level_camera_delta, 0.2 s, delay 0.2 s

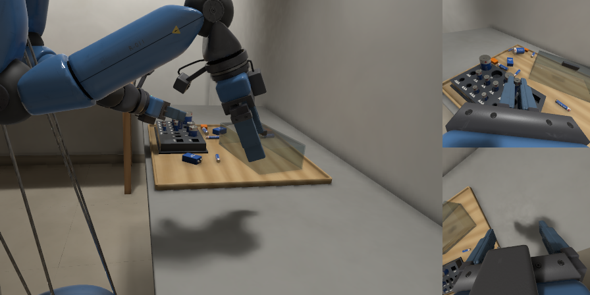R 71 183 591, 41 91 8, -7 12 -99, 94. L -105 246 985, 70 36 62, 66 0 -75, 13. Base. Camera 1121, 2 32 95, 100 -7 0

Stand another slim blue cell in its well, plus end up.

R500500500 L487513517506497492487 B500500500
